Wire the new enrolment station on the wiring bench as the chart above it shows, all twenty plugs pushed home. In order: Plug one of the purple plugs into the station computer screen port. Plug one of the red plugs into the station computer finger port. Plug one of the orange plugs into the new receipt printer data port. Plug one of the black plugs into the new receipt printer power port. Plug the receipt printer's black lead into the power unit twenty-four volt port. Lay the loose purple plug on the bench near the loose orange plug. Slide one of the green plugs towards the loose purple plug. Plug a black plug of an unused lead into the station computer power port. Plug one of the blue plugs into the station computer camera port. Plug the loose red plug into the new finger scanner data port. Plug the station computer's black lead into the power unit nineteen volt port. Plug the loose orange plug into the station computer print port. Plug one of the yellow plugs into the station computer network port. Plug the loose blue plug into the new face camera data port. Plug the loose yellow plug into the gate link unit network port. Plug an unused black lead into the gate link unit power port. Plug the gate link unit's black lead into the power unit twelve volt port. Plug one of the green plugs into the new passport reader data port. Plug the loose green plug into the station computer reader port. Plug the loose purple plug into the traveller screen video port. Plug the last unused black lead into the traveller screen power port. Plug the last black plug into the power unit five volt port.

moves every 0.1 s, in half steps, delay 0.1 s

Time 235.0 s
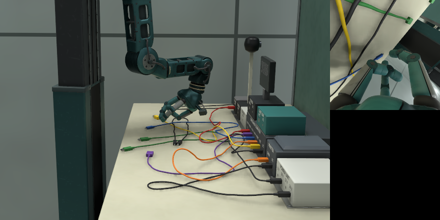C514 R498612675425562479440422484030t500529606i518510652m483510652e480553643

R462502542501454503500
R469502535501462503500
R476502525501472503500
R483500518501482503500
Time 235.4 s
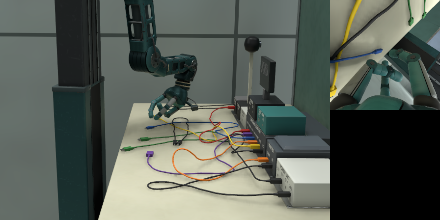C514 R490612683436561453451421465030t500529606i518510652m483510652e482552649

R492500509500490500500
hold
hold
hold
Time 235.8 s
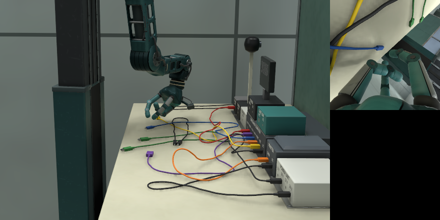C514 R488612685440560447455420460030t500529606i518510652m483510652e483552652

R499514497502504501500
R499528494500506500500
R498536492500506500500
R499536494500506500500
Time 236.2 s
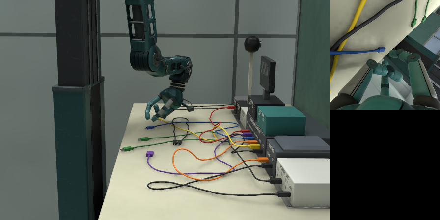C514 R488615684439560449454420461030t500529606i518510652m483510652e483552651

R499530497
R500522500
R500512500
hold
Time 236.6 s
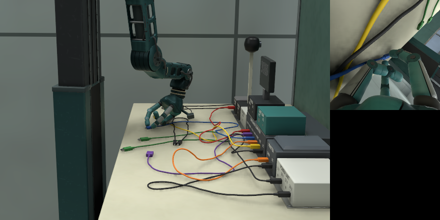C514 R488621684437560450453420463030t500530605i518510652m483510652e483552652

hold
hold
Ri493496501
Ri485491492m502499500
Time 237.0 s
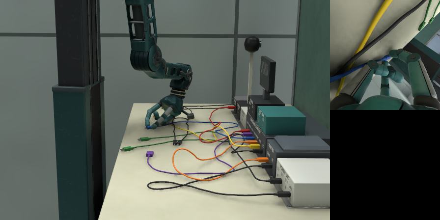C514 R488621684438561451452421462031t500531604i518510652m483510652e483552652

Ri485491492m513492495
Rt500499502i489494497
Ri485492491
hold
